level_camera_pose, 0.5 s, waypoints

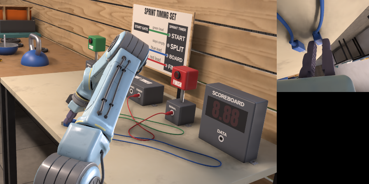R -227 525 1231, -49 87 2, -39 -20 -90, 12. Base. Camera 552, 2 30 95, 100 -8 0
R443631558451587502461480410012 B500500500

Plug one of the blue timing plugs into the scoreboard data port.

R446624557452588502461481410000 B500501500
